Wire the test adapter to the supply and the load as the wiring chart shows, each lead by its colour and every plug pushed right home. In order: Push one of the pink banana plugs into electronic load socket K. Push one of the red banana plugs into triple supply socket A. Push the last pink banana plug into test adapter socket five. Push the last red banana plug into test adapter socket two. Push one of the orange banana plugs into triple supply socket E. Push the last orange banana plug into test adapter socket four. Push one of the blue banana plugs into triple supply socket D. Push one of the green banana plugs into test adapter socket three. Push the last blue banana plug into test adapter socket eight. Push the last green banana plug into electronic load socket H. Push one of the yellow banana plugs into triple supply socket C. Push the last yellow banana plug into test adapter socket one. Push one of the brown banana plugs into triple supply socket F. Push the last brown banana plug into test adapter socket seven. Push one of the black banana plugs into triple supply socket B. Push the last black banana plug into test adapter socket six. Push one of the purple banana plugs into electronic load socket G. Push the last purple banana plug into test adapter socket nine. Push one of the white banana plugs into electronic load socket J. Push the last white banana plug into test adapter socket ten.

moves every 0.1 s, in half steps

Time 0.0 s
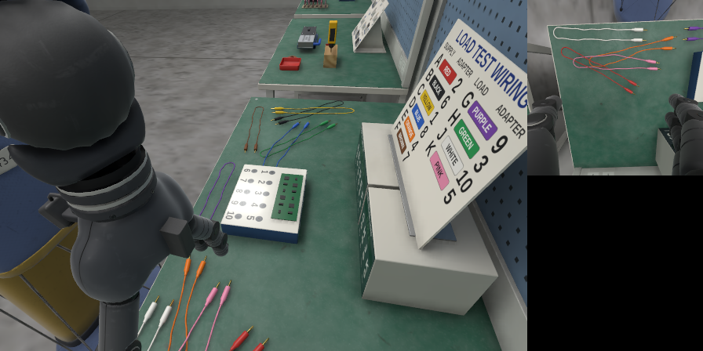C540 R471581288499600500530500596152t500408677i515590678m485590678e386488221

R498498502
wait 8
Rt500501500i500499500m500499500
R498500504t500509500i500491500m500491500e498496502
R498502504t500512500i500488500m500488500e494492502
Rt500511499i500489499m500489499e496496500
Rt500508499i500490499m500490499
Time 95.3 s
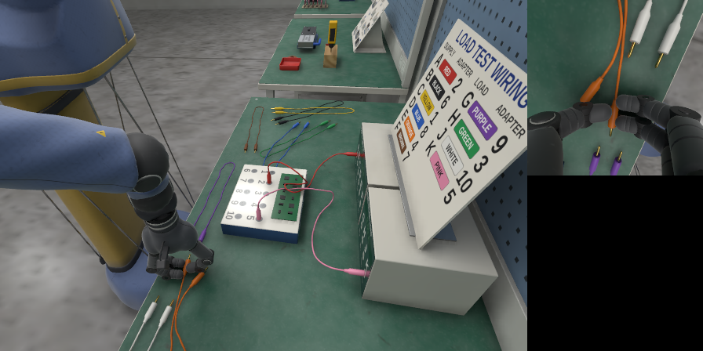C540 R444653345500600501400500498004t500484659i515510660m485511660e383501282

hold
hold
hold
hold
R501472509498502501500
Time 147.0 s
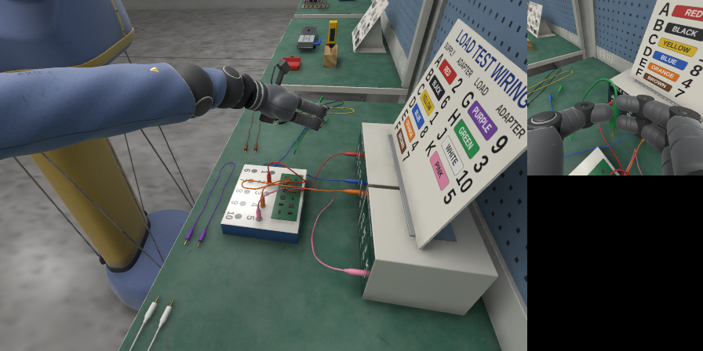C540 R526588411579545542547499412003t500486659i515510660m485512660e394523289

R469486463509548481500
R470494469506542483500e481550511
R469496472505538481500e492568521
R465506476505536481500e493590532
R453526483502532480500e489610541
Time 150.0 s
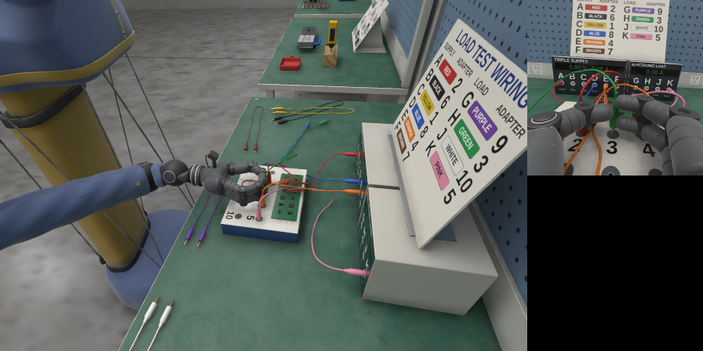C540 R494633397598504482482500402003t500486659i515510660m485512661e360593325

R499504503e484502500
Re489500497
hold
hold
hold
R499504503501500502500e492496498
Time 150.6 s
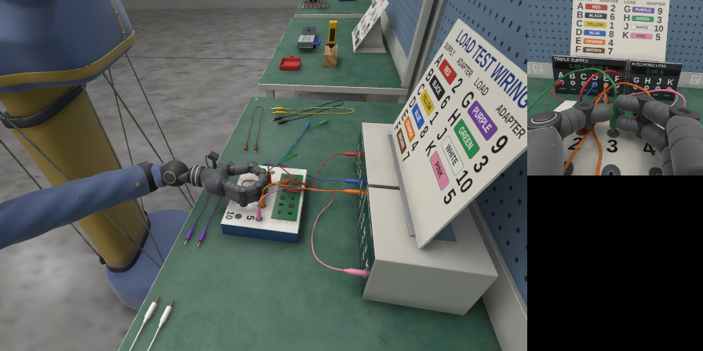C540 R494633397598504482482500402003t500486659i515510660m485512661e358594326

R498508501e482500501
R498512501501498502500e479502503
R499512503e479504503
R498512501
R498514501
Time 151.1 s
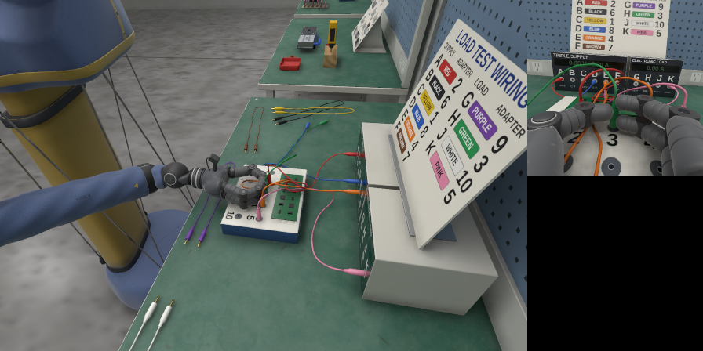C540 R494636397598505482482500402003t500486659i515510660m485512661e354596329

R499514503
R499516503
R498520501i500491495
R498520501
R501498502500500500500
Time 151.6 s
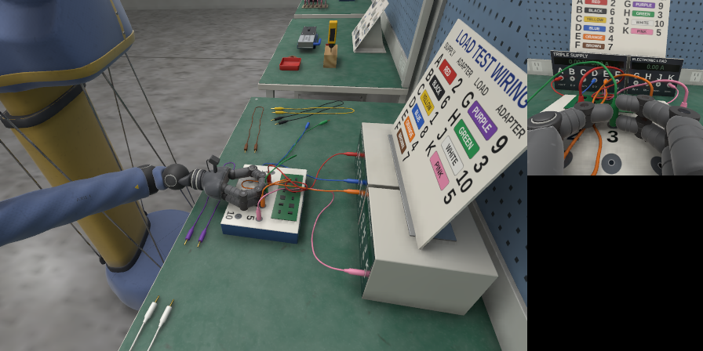C540 R493637397598505482482500402003t500486659i515510660m485512661e353596329

hold
hold
R499498503500498500500
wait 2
Rt500512493m500489494
Rt500506496i500497497m500495497
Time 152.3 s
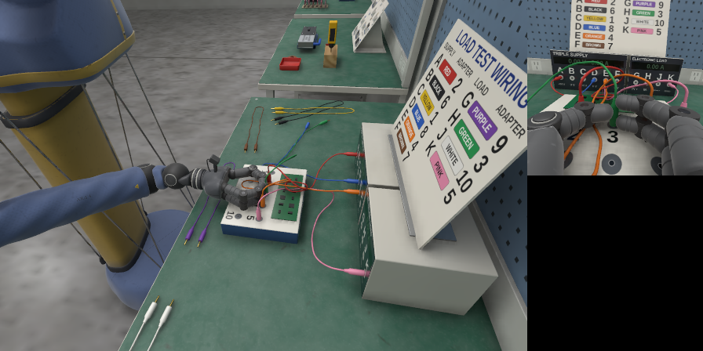C540 R494637397598505482482500402003t500486659i515510660m485512661e353597330

Rt500498499i500505499m500503499
Rt500494500i500509500m500506499
Rt500494500i500509500m500507499
Rt500494501i500505501m500507501
Rm500507501
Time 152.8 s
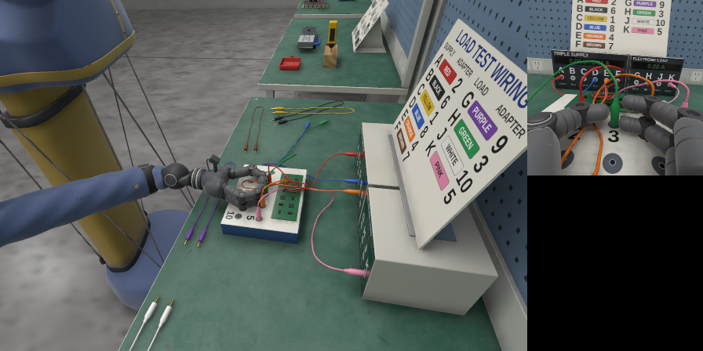C540 R493637397598506482482500402015t500480658i515518660m485516659e353596329

R500498500
Rm500506502
hold
hold
R479494503t500497500i500502500m500506502
R456488507
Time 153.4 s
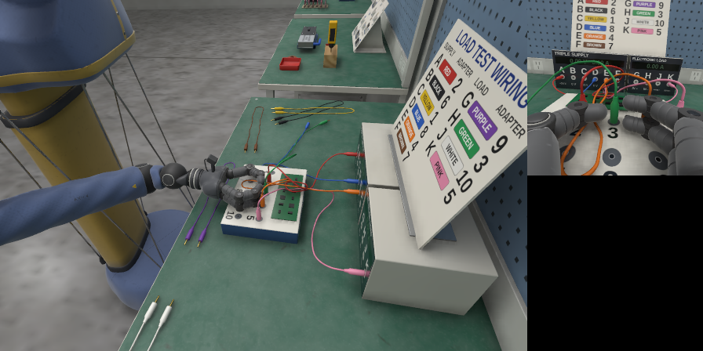C540 R491637398598506482482500402021t500477659i515519660m485522661e352596329

R455470510t500499500m500504501
R471446506t500501500m500499500e459488494
R486414504501498497500m500497499e467478482
R495392507502494499500e503458454
R506408510501482509500e534424420
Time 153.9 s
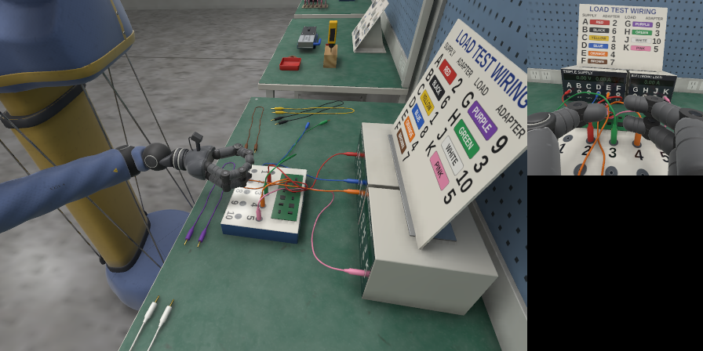C540 R486617400599507486486501401021t500478659i515521660m485522660e346591324

R512438516501472518500m500499500e544396398
R512456521501466522500m500499500
R510470522498462524500
R510482524496460525500
R510490524496460528500
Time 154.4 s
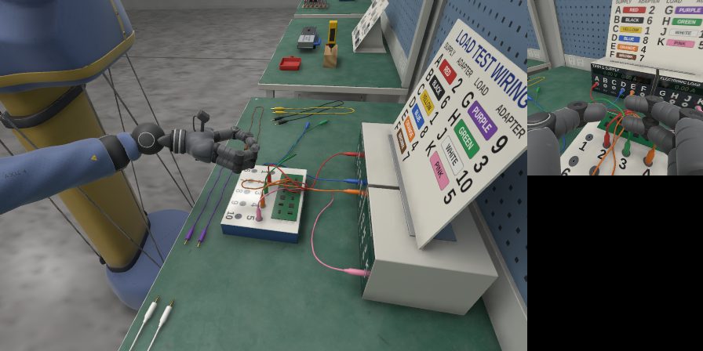C540 R489609406595528517517500402021t500478659i515521660m485521660e358561300

R511492523494460529500
R513492522491458528500
R512492521490458527500
R510492522488460528500
R512492521487460529500
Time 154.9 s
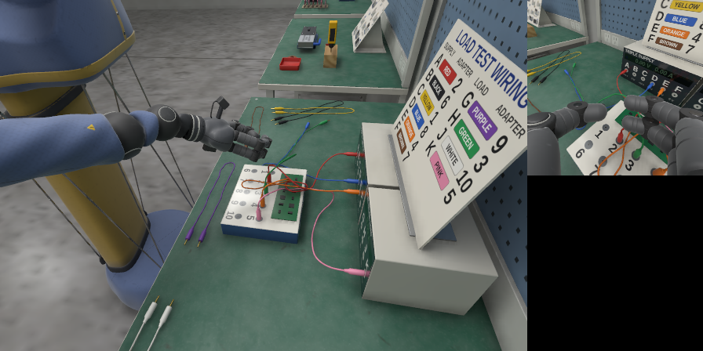C540 R492608413575551543550499414020t500478659i515521660m485521660e371532287

R514492520486460527500
R515492521482462524500
R516492523481462523500
R514492524481462523500
R514492524478462522500
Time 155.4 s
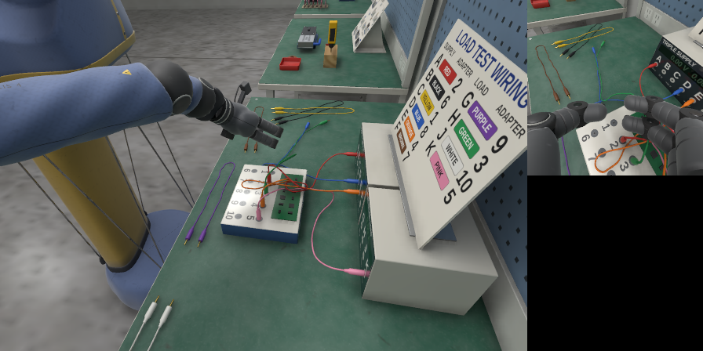C540 R495607419546571554577499436020t500478659i515521660m485521660e385530288

R516490528475460521500
R517490529473460518500
R517490529472462516500
R517492534471460514500e633518561
R520492542469452514500
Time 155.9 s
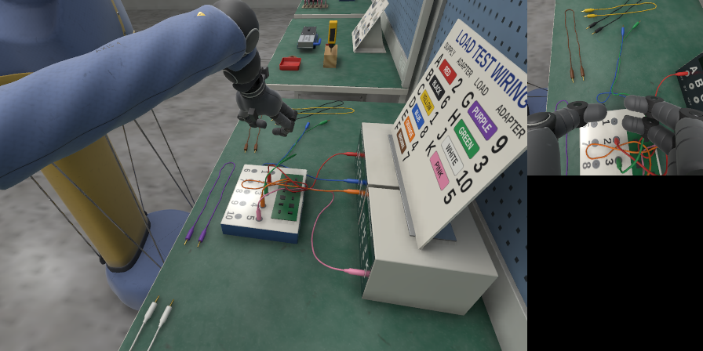C540 R499606426517587547595499469020t500478659i515521660m485521660e415539300

R522492545467448510500
R522496545469448507500e643496590
R520498546474452503500e623472576
R517500545479458500500e606448563
R516502544481460499500e595436556
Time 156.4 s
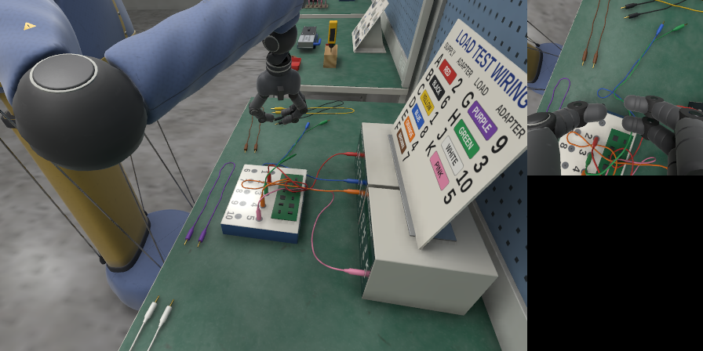C540 R504607437497596529599499513020t500478659i515521660m485521660e449534320

R521506548483452498500e597434566
R530514568486436496500e606438591
R539520586488420495500e612446616
R542524596490414494500e605454629
R539524595492416493500e592456629
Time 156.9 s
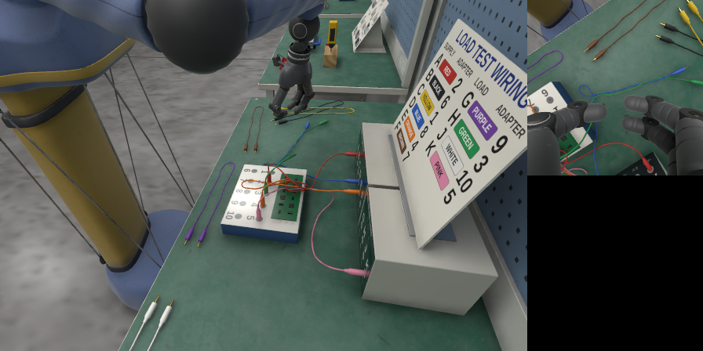C540 R514613457486598513569500572020t500478659i515521660m485521660e478519347

R536524590493418492500e580438625
R535522588495420491500e573412629
R536520585497422490500e564392634
R536522585498422489500e552414632
R537522587501420490500e538458624
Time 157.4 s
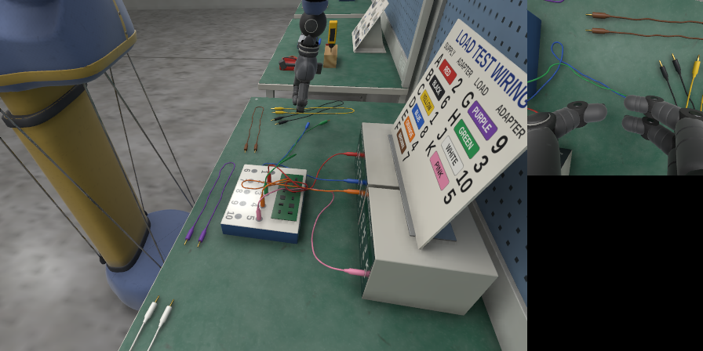C540 R524620480488599499500501600020t500478659i515521660m485521660e497496384

R536524590501416490500e525482618
R540524592503414489500e518486614
R538528593506414490500e514494608
R536528590507418491500
R535520584507422491500
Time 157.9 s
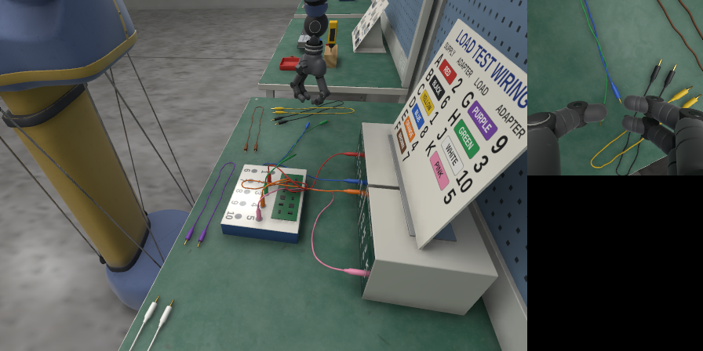C540 R536628504497600497429499570020t500478659i515521660m485521660e502492415

R525520566505438493500e500520560
R517512548504456495500e497516539
R505506525503476498500
R501498509
hold
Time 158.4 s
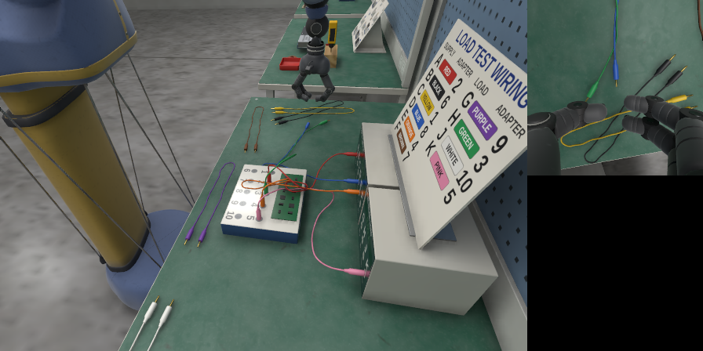C540 R540630513499600499412500547020t500478659i515521660m485521660e502493425

hold
hold
R491516489503496498500
R483536471505490497500
R474556452505486497500
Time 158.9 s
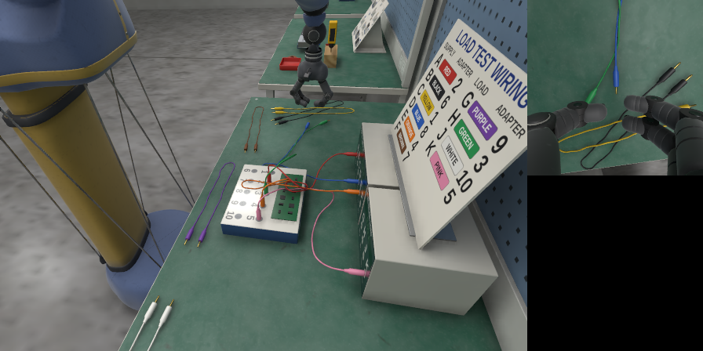C540 R537636509501600502410500543020t500478659i515521660m485521660e502496420

R471566447507484496500
R478568459505488497500
R487564478503492498500
R493548495
R497532499e498522508
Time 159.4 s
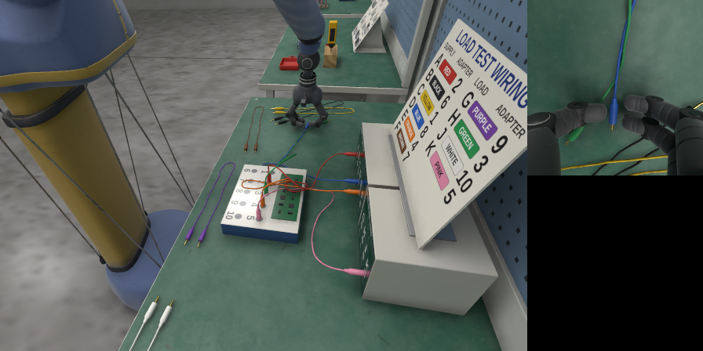C540 R534653501502600505406500535020t500478659i515521660m485521660e501506411

R499512503
hold
hold
hold
Rt500501500
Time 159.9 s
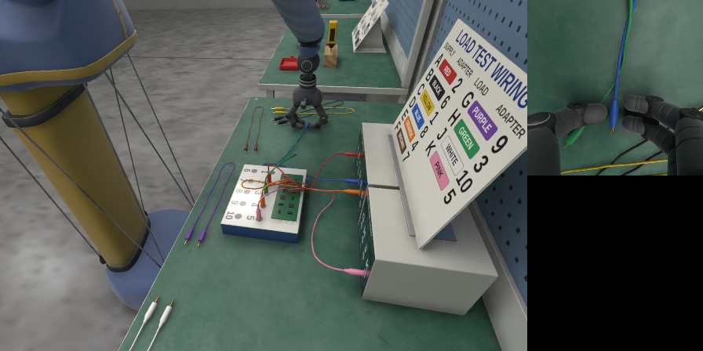C540 R534654501502600505406500535021t500478659i515521660m485521660e501506412

hold
Rt500505500i500495500m500495500
hold
Ri500495500m500495500
R498498501t500503500i500495500m500495500
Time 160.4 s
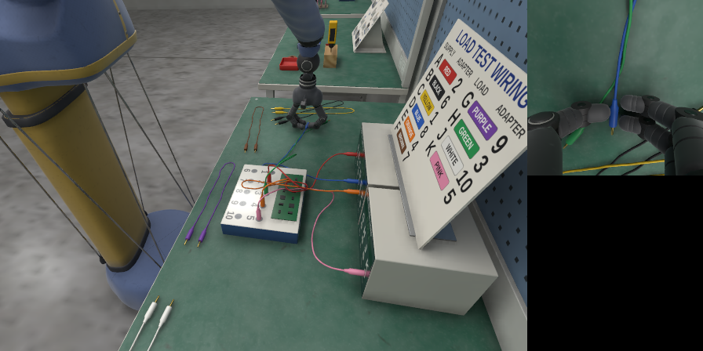C540 R534654501502600505406500535011t500482659i515516660m485515660e501506412

Rt500503500i500495500m500495500
Rt500503500i500495500m500495500
Rt500499500i500495500m500499500
Rt500500499i500499499
Rt500504498i500497498m500497498
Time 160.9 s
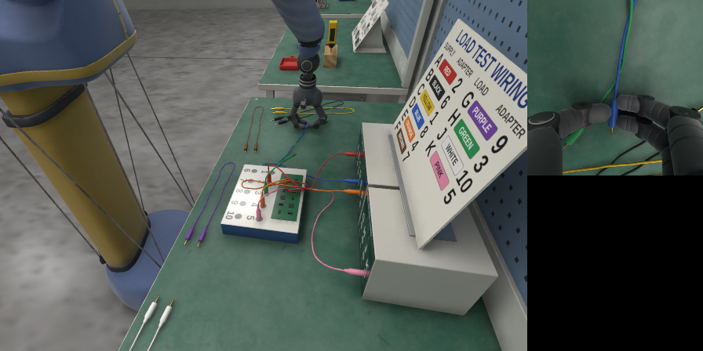C540 R534654501502600505406500535006t500483659i515511660m485512661e501506412

hold
hold
hold
Rm500496499
hold
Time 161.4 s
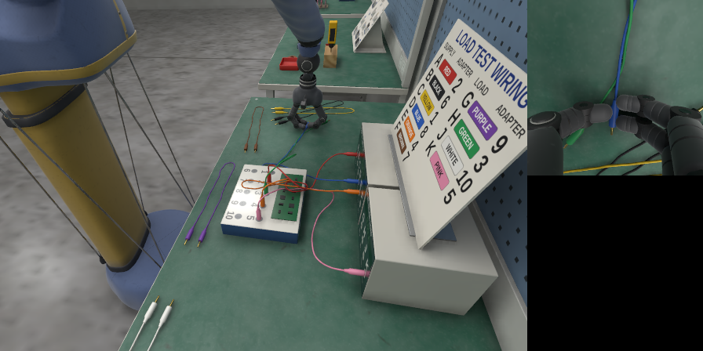C540 R534654501502600505406500535004t500485658i515511660m485512660e501506412

R500484504
R502458508500502500500
R504434502498516501500
R504422486497538502500t500504498i500496499m500496498
R502422464496560505500e499472463
